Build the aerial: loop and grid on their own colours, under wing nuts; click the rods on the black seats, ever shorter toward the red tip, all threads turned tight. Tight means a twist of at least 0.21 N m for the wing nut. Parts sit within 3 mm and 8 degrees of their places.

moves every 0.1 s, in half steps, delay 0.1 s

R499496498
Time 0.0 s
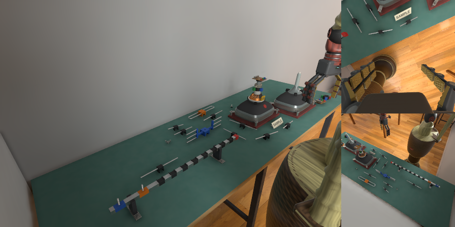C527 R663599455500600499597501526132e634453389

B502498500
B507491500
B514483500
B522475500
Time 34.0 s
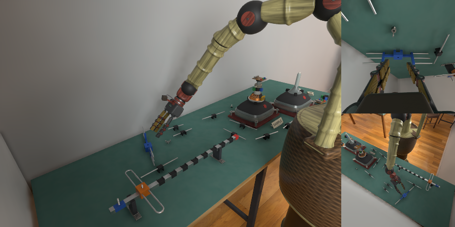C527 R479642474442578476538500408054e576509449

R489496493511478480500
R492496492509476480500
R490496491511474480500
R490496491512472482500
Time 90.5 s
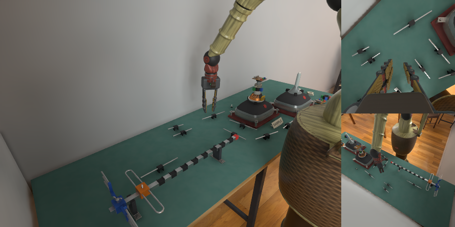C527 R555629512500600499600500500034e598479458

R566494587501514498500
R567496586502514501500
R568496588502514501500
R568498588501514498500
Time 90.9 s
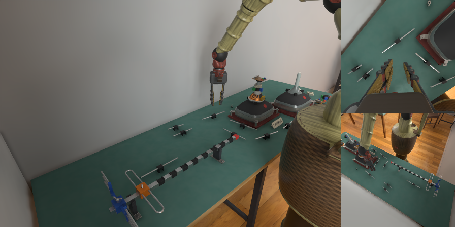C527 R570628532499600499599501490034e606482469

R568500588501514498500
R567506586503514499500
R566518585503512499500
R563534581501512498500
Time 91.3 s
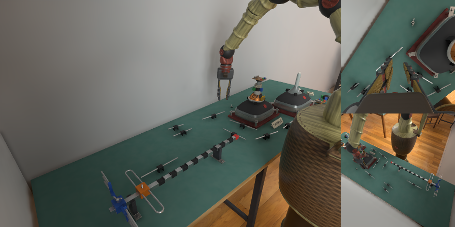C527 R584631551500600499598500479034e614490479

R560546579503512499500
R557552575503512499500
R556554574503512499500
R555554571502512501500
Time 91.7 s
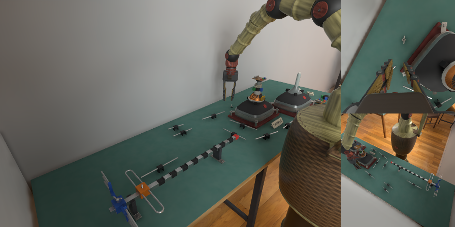C527 R597642569500600499595500470034e620506490

R551550566502510501500
R544542558503508499500
R528528538503506499500
R513512517503504499500
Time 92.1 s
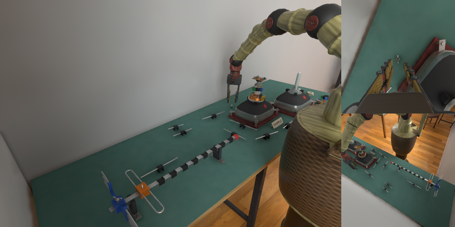C527 R607653582499600498593500464034e626522498

R502500504
R499496497
hold
hold
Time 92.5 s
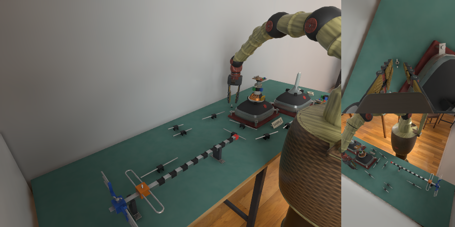C527 R607653583500600500593500463034e626523498

hold
hold
R498494496
R496494495
R496496495
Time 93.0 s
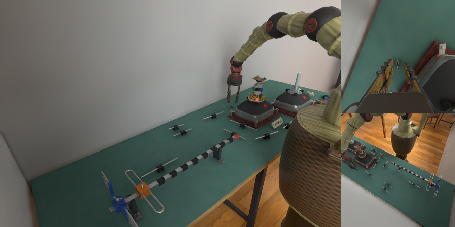C527 R607653583500600500593500463034e626523498

hold
hold
hold
R498504496
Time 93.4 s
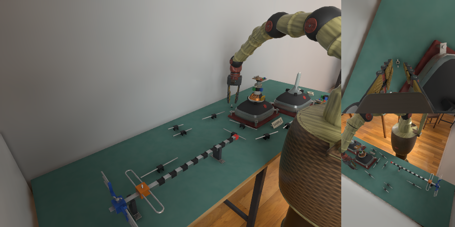C527 R607653583500600500593500463034e626523498

R499516495500498500500
R499530495
R499536497502500501475
R499528497
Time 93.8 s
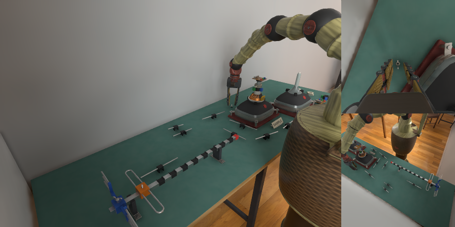C527 R606660582500600500593500464034e625528499

R500514496
R499502497
hold
hold
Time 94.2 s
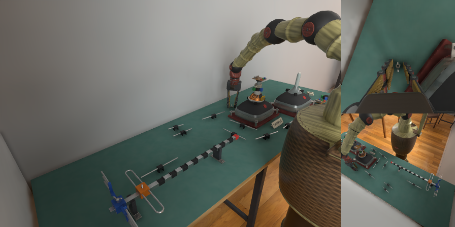C527 R606662582499600500593501464024e625530499

hold
hold
hold
R499486497
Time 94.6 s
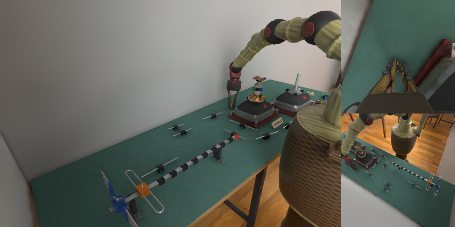C527 R606662582499600500593501464012e625530499

R499472495
R494444487501498498500
R485420474
R472408457498496499500
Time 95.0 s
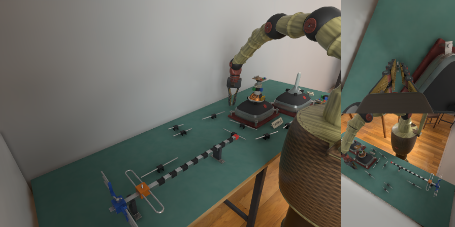C527 R605652580500600501594501465012e624519496

R462412439497494501500
R453418431497494501500
R451426428498494499500
R446442420498492499500
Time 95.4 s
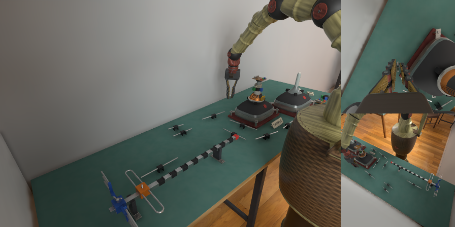C527 R596635567500600501595500469012e620499487

R440458414497492501500
R437476408497492501500
R437490408497492501500
R436498405497490501500
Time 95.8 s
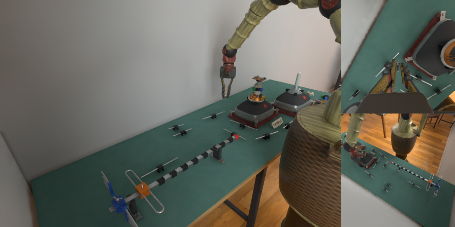C527 R582629548500600500597500475012e613487476

R436498405497490501500
R437496408500492500500
R439496409500492500500
R439496409499490502500
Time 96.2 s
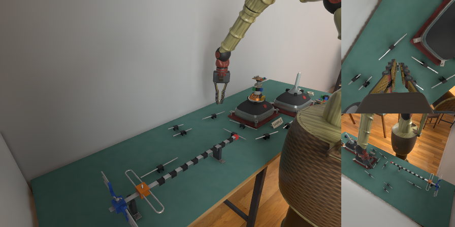C527 R568629527501600501598500482012e605481466

R440498407497490501500
R439498409497492501500
R439498409499492502500
R440496410499490502500
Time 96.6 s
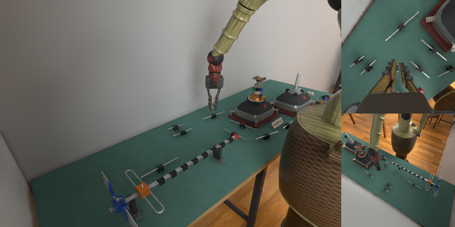C527 R554629507500600501599500489012e597477455

R441496408499490502500
R440496410499492502500
R440498410497492501500
R439496409497490501500
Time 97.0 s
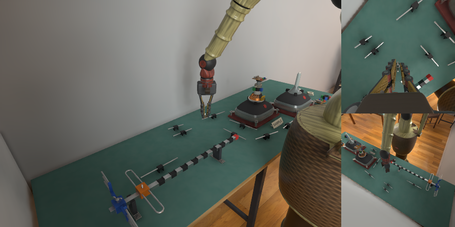C527 R541629487501600501600499496012e589476445

R439496409499490502500
R440496410499492502500
R440496410499492502500
R440496410497490501500
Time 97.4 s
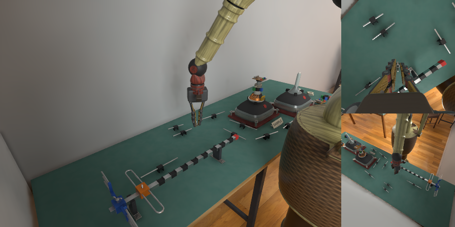C527 R527629467500600501600500502012e581475434

R440498410497490501500
R439498409499492502500
R439496409499492502500
R440494410499492502500
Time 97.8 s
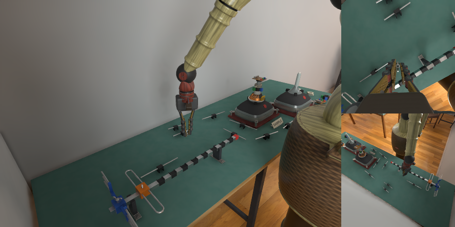C527 R513629447501600501600499509012e574477422

R440496410499490502500
R440496410499490502500
R439496409497492501500
R440496410497492501500
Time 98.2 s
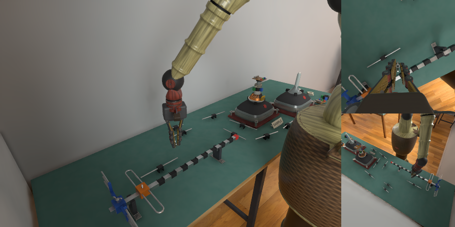C527 R500629427501600501599499516012e567480411

R440496410499490502500
R440496410498490503500
R440496410499492502500
R440494410499492502500
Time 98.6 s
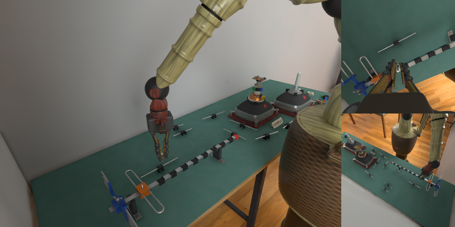C527 R486629407501600501597499523012e560485400

R440496410499492502500
R443502416499492502500
R452506426499492502500
R467512447499494502500
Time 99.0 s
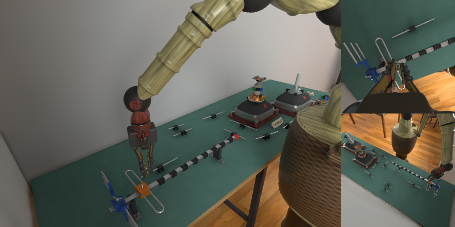C527 R473630388501600501596499529012e554492391

R481518470
R494514487
R501506498
hold
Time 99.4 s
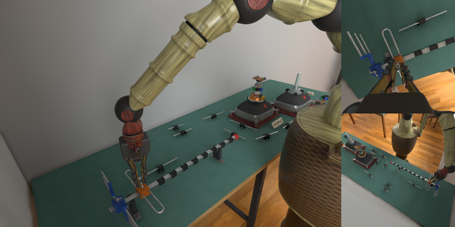C527 R470634384500600500595500530012e552496388

hold
hold
hold
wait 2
R506496501
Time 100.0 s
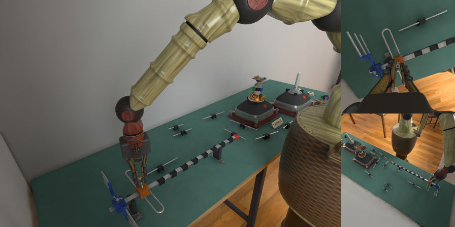C527 R470634384500600500595500530012e552496388

hold
hold
hold
R504502500
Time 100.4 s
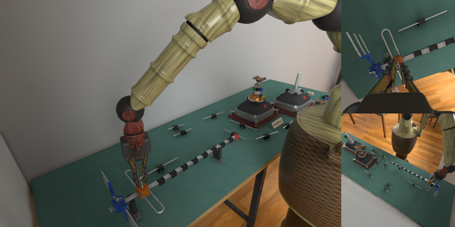C527 R471634384500600500595500530012e552496389

R506506501
R504508500
R503506499
R503508499
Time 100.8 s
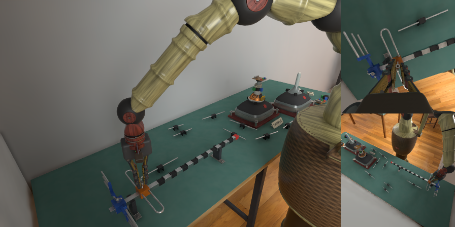C527 R471636384500600500595500530012e551497389

R504510500
R504510500
R504508500
hold
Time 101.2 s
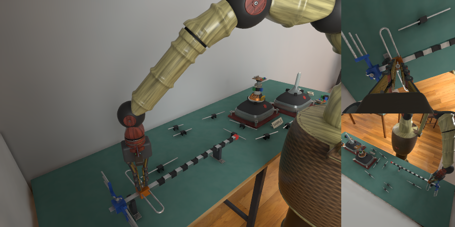C527 R471638384500600500595500530012e551499389

hold
R504504500498544499500
R504504500498588499500
R504504500500606500500
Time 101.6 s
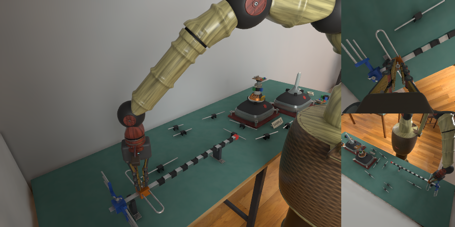C527 R471638384500600499600500498012e551499389

R504504500500608500500
R504504500500608500500
R504504500500606500526
R504504500500606500500
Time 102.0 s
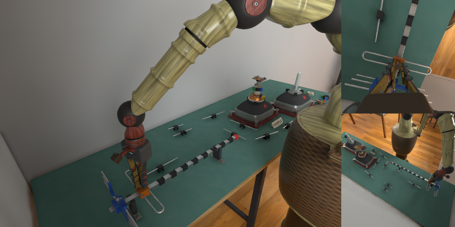C527 R471638384500600500568500427012e551499389

R505504503500600500500
R505504503500564500500
R504500500
hold
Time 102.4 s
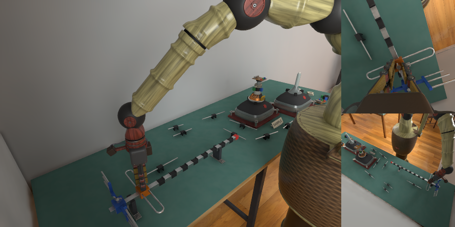C527 R471640385500600500527500404029e551500389

hold
hold
hold
hold
R503496499500454500500
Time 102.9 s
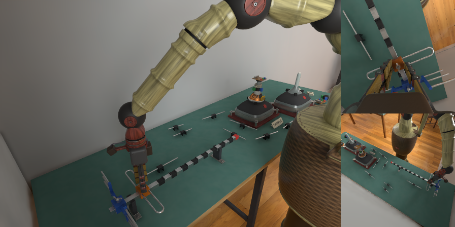C527 R471639384500600500527500404038e551499389

R503496499502408501500
R503496499502392501500
R503496499500392500500
R503496499500392500500
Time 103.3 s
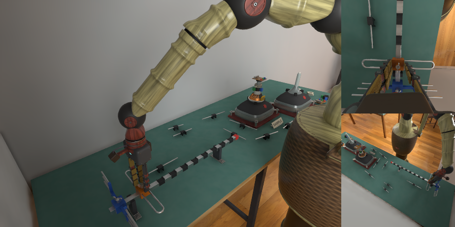C527 R471639384500600500580500440038e551499389

R502496501500390500500
R503496499502390501500
R503496499502390501500
R504496500500390500500
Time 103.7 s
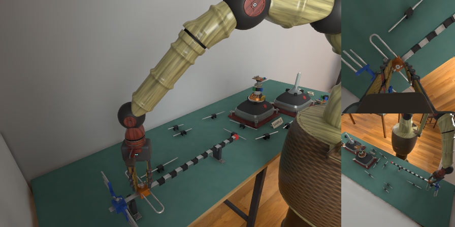C527 R471640384500600500598500518038e551499389

R504496500500390500500
R503496499502390501500
R503496499502392501500
R503496499500392500500
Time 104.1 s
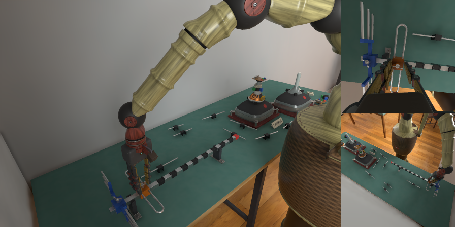C527 R471639384500600500552500585038e551499389

R503496499500390500500
R503496499502390501500
R503496499502390501500
R503496499502390501500
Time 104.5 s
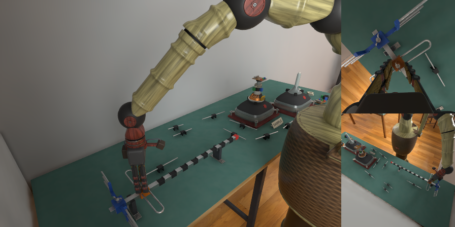C527 R471640384500600500472500596038e551499389

R503496499502390501500
R503496499502392501500
R503496499500392500500
R503496499500390500500
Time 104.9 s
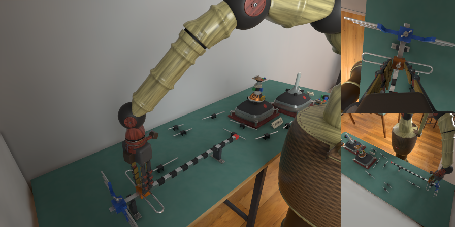C527 R471640384500600500410500545038e551499389

R503496499502390501500
R503494499502390501500
R503494499502390501500
R503496499502392501500
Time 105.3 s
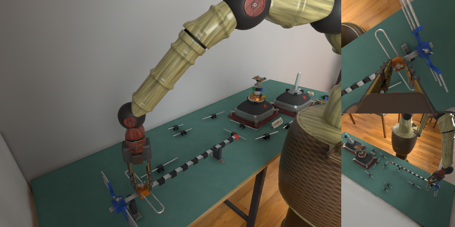C527 R471639384500600500407500463038e551499389

R504498500500392500471
R504496500500390500500
R503496499502398501500
R503496499502436501500
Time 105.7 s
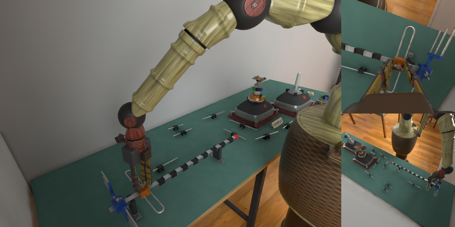C527 R471639385500600500464500407038e551499389

R503496499500478500500
hold
hold
hold
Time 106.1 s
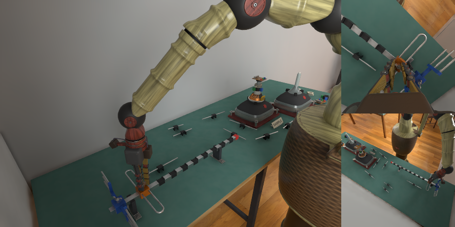C527 R471640384500600500482500402015e551499389

hold
R504496500500546500500
R504496500500592500500
R503496502500610500500
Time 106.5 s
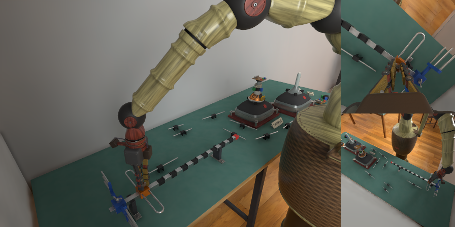C527 R471640384500600500459500409014e551499389

R503496502500612500500
R505496503498612499500
R505496503499610497500
R505496503499610497500
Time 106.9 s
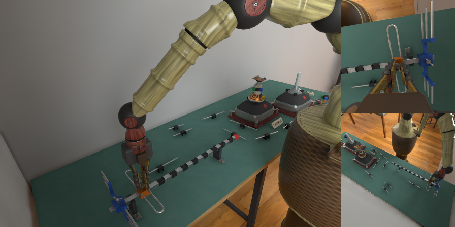C527 R471640384499600499405499468013e551499389

R506496501501612498500
R506496501500612500500
R506496501498612499500
R508494502498612499500
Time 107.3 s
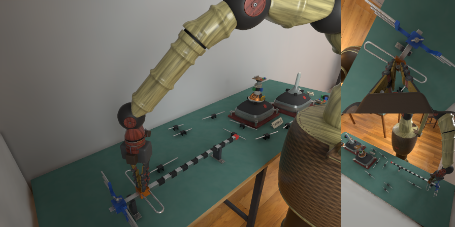C527 R471640384499600500413499549013e551499389

R508494502498612499500
R506496501498612499500
R506496501498612499500
R507496500498612499500
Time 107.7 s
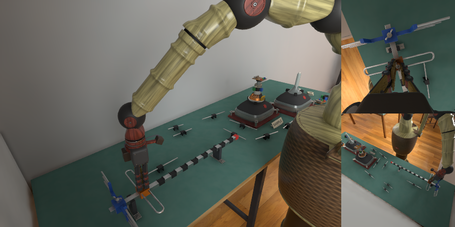C527 R471640384500600500478500597013e551499389

R507496500498610499500
R507494500498610499500
R507494500498612499500
R507494500497612501500
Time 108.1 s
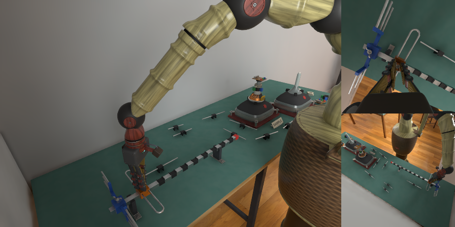C527 R471640384500600500557500582013e551499389

R504494500497612501500
R504494500498612499500
R504494500500612500500
R504494500500612500500
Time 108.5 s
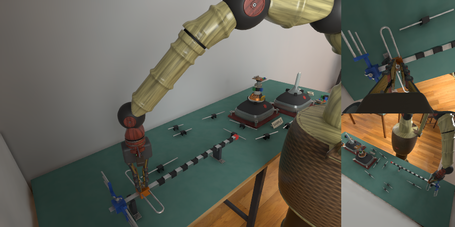C527 R471640384500600500599500513013e551499389

R504494500500612500500
R504494500500610500500
R504494500499610502526
R504494500500612500500
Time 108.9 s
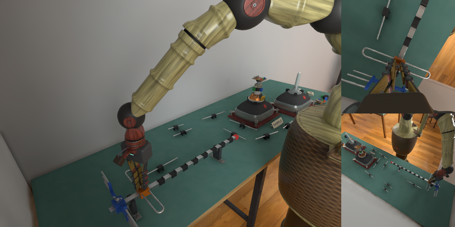C527 R471640384500600500577500436013e551499389

R504494500500604500500
R506494501500566500500
R504496500
hold
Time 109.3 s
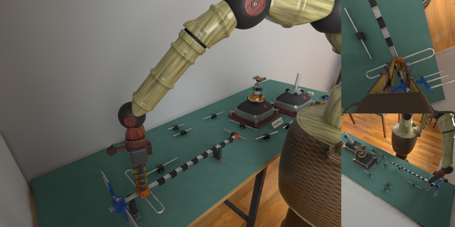C527 R471639385500600500527500404029e551499389

R501498498
hold
hold
hold
